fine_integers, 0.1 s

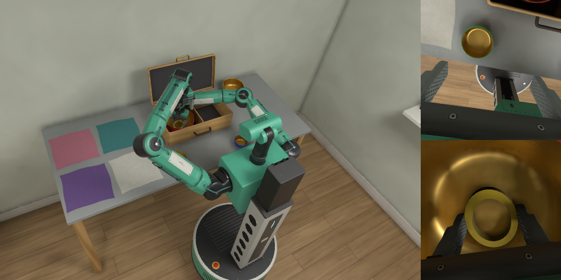R 651 125 838, 0 0 -100, -70 -71 0, 65. L 447 227 1175, 0 0 -100, 0 -100 0, 110. Base. Camera -589 790 2293, 53 -40 -75, -50 -86 11
65121,12529,83775,-29033,11914,-46,6453,44738,22713,117464,31399,17,-38,11000,0,0,0

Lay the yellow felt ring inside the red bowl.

65163,12492,83494,-29023,11912,-56,6300,44751,22703,117459,31409,17,-22,11000,0,0,0
